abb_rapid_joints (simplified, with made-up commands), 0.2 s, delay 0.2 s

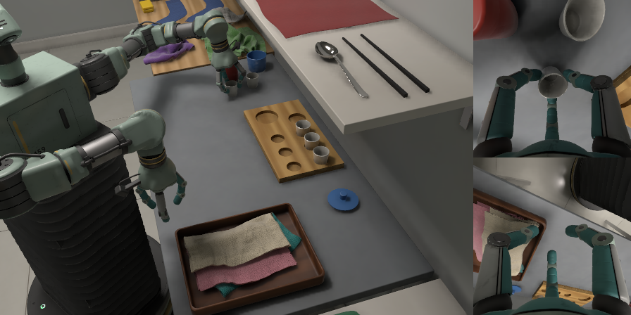R joints 105 4 -94 88 -109 105 90, 461 60 114, 0 0 -100, -76 64 0, 50, tips 0 -33 147, 29 16 146, -29 17 146. L joints 110 126 -93 109 -140 119 -23, 147 663 39, 14 9 -99, 81 57 17, 39, tips 0 28 146, 24 -13 147, -23 -13 147. Torso joints 242. Base. Camera 1114 -369 899, -52 55 -65, 76 64 -6
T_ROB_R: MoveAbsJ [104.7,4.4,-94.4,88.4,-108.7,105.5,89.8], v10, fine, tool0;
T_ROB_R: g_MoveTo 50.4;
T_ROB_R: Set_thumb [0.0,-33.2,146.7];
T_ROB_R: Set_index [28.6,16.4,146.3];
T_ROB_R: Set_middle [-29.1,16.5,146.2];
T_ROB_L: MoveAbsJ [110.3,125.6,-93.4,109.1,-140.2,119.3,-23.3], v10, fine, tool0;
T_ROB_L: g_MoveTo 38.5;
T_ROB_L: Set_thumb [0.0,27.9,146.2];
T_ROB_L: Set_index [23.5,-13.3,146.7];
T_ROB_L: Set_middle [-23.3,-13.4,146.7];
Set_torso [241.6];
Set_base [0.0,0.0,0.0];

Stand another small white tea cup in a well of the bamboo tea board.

T_ROB_R: g_MoveTo 50.7;
T_ROB_R: Set_thumb [0.0,-33.3,146.2];
T_ROB_R: Set_index [28.3,16.4,146.3];
T_ROB_R: Set_middle [-29.0,16.5,146.2];
T_ROB_L: MoveAbsJ [106.7,124.1,-87.7,109.0,-139.0,122.5,-24.0], v150, fine, tool0;
T_ROB_L: g_MoveTo 23.4;
T_ROB_L: Set_thumb [0.0,23.2,144.6];
T_ROB_L: Set_index [16.5,-9.3,143.7];
T_ROB_L: Set_middle [-16.2,-8.9,143.6];
